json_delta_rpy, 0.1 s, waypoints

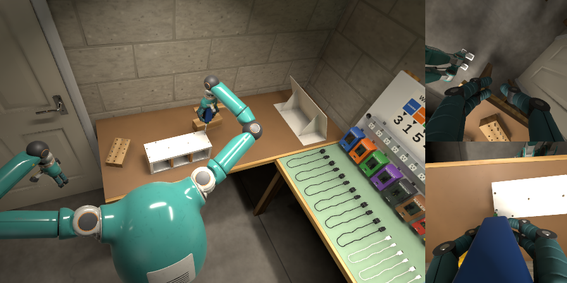R 436 -421 270, 0 -2 -100, 7 100 -2, 35, tips 0 -26 145, 12 26 146, -12 27 146. L 357 338 177, 1 0 -100, 84 54 1, 14, tips 0 16 146, 12 -15 147, -12 -15 147. Base. Camera -402 70 1234, 54 -35 -77, -42 -90 12

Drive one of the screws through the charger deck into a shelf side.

{"right": {"position": {"x": 1.0, "y": -0.6, "z": -11.8}, "rotation": {"roll": 0.2, "pitch": 0.6, "yaw": -0.3}, "grip": 0.16, "thumb": {"thumb_x": 0.0, "thumb_y": 34.8, "thumb_z": -17.4}, "index": {"index_x": 0.0, "index_y": -28.3, "index_z": -10.9}, "middle": {"middle_x": 0.0, "middle_y": -29.9, "middle_z": -11.9}}, "left": {"position": {"x": 1.5, "y": -0.6, "z": 0.1}, "rotation": {"roll": -0.4, "pitch": 0.0, "yaw": 0.0}, "index": {"index_x": 0.0, "index_y": 0.0, "index_z": 0.1}, "middle": {"middle_x": 0.0, "middle_y": 0.6, "middle_z": -0.5}}}
